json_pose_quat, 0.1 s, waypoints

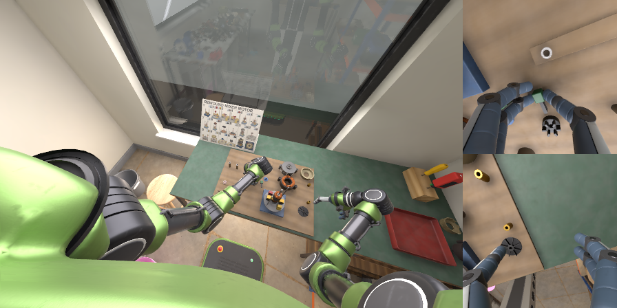R 454 -386 109, -1 -3 -100, -26 -96 3, 108, tips 0 -63 145, 12 62 146, -12 62 146. L 531 26 31, -3 -11 -99, 42 90 -11, 13, tips 0 13 146, 12 -20 146, -12 -15 148. Base. Camera 102 20 912, 54 17 -82, 29 -96 0
{"right": {"position": [0.454, -0.386, 0.109], "rotation": [0.015, 0.991, -0.133, -0.001], "gripper": 0.108, "thumb": [0.000, -0.063, 0.145], "index": [0.012, 0.062, 0.146], "middle": [-0.012, 0.062, 0.146]}, "left": {"position": [0.531, 0.026, 0.031], "rotation": [0.005, -0.218, -0.974, 0.056], "gripper": 0.013, "thumb": [0.000, 0.013, 0.146], "index": [0.012, -0.020, 0.146], "middle": [-0.012, -0.015, 0.148]}, "base": [0.000, 0.000, 0.000]}

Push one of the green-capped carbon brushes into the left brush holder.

{"right": {"position": [0.454, -0.386, 0.110], "rotation": [0.015, 0.991, -0.131, -0.002], "gripper": 0.107, "thumb": [0.000, -0.063, 0.146], "index": [0.012, 0.062, 0.147], "middle": [-0.012, 0.062, 0.147]}, "left": {"position": [0.529, 0.025, 0.035], "rotation": [0.005, -0.223, -0.973, 0.058], "gripper": 0.000, "thumb": [0.000, 0.010, 0.146], "index": [0.012, -0.019, 0.146], "middle": [-0.012, -0.005, 0.146]}}
